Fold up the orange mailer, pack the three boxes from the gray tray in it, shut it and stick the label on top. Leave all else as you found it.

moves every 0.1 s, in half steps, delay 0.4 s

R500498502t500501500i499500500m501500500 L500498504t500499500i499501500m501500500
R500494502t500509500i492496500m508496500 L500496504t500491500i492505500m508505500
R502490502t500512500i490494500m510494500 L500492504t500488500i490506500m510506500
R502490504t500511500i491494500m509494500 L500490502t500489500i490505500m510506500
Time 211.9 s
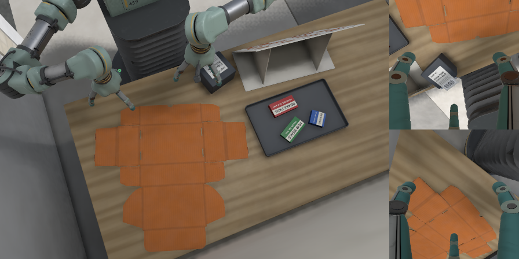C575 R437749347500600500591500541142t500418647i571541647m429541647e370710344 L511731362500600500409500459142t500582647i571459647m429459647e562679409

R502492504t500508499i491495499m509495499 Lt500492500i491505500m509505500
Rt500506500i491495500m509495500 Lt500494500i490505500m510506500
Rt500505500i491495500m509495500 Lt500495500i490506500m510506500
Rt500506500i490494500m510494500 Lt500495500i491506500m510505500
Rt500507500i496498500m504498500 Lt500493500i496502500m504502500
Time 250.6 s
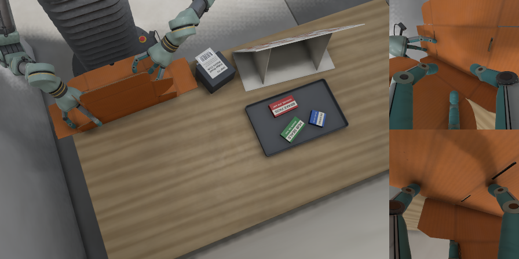C575 R407779336540586469587475543132t500426647i564537647m436536647e334760392 L466755371440570461525562575065t500541647i536480646m465480647e523728459

Ri505495499m502505500 L527496430504494504500
L523500432
Rt500496499i505495499 L514502450m498498500
Rm503504500 L508500472
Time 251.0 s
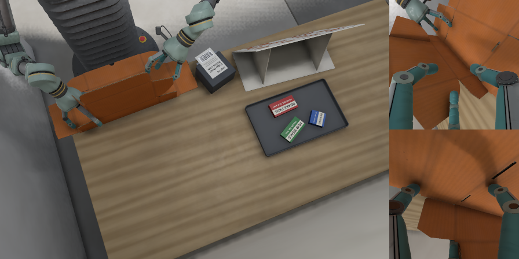C575 R407779336540586470587475543132t500425647i564537647m436536647e334760392 L476748366438564455491551585065t500541647i536480646m465480647e524724458

Lm497496501
L500500502m496495501
L498510536500500496500m496494501
Rm504504499 L497524574502500492500m496494501
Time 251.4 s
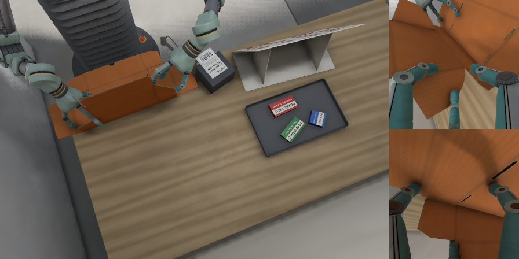C575 R407779336540587469587475542134t500426646i565537646m434537647e334760392 L480748356438564455489550586063t500541647i536480646m467483646e522724451

L505552590504498490500m496495501
Rm504505500 L515578584506498490500
Ri504495501 L527598562506500490500m500501500
Rm502506500 L536606536506500490500m502503500
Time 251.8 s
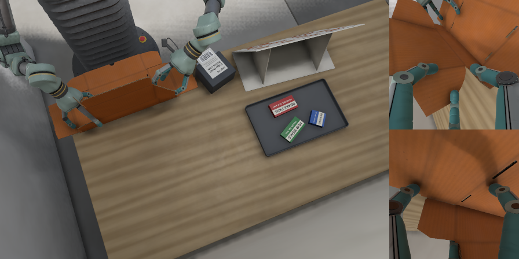C575 R407779336540587469587475542134t500426646i565537646m435537647e334760392 L480749358439565454489550586065t500541647i536480646m466480646e523724455

L542594488504500492500
L542576448
L530546442
L510522460
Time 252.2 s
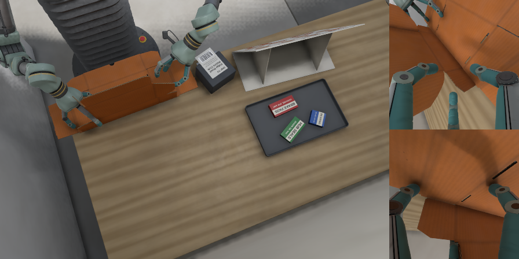C575 R407779336540586469587475543132t500426646i565537647m436537647e334760392 L484763372444570456492548587067t500541647i536480646m463478647e525728467

Rt500495500m501505499 L468508470
L430502475e476520472
L422500499
L434498531
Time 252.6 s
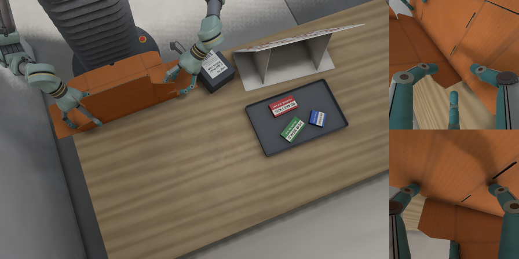C575 R407779336540586470587474543132t500426646i565538647m436537647e334760392 L490773366445571457492548588066t500541647i536480646m465479647e521731461

Rm500505499 L444498554
L440496557
Rt500494499i505495500 L428496545500500504500m502501499
L420498527498502508500m502502499
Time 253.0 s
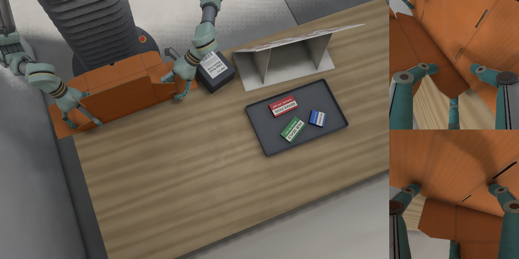C575 R407779336540586469587475542132t500426647i565538647m437537647e334760392 L481774363445572457493548588066t500541647i536480646m465479647e519734459

Ri505495499m499506499 L416498503496502510500m503503499
L418498485496502512500
Rt500494498 L426498467494502512500
L438498455496502512500m504502499
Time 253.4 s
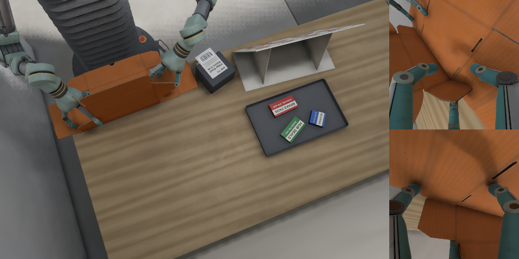C575 R407779336540586469587475543132t500426647i564537647m436537647e334760392 L471773372445571456492548587067t500541647i536480646m463478647e520736465

L454500446
L470500446m502500500
Rt500494499 L482500460
Lm500498501
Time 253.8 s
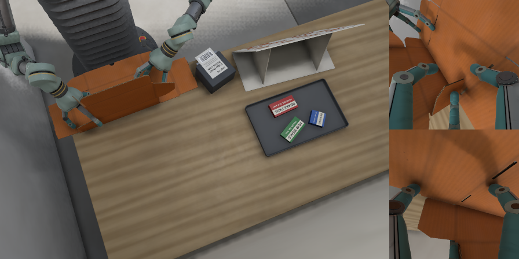C575 R407779336540586469587475543133t500426647i565538646m435537647e334760392 L458773370440566455490550586065t500541647i536480646m464481646e515740461

hold
Ri505494501 Lm499497501
hold
Lm499497500
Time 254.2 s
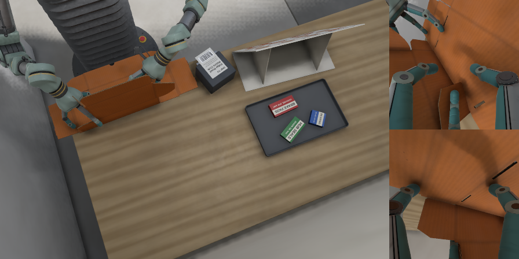C575 R407779336540586469587475543133t500426646i565538646m435538647e334760392 L453773362438564455489550586064t500541647i536480646m467482646e511742454

hold
Rm501505499
hold
Lm499498500
